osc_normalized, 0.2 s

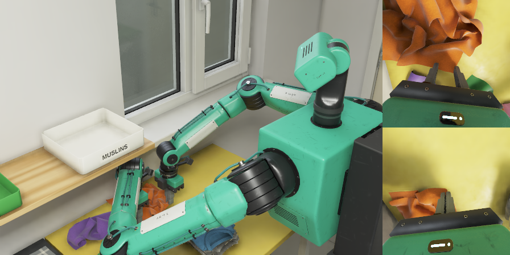R 591 108 794, 0 0 -100, -100 -7 0, 2. L 594 266 801, 0 0 -100, -100 -6 0, 40. Base. Camera -523 991 1907, 65 -58 -49, -67 -75 0

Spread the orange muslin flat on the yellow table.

[0.000, 0.000, 0.000, 0.000, 0.000, 0.000, 0.94, 0.027, 0.000, -0.011, 0.000, 0.001, -0.009, 0.20, 0.000, 0.000, 0.000]
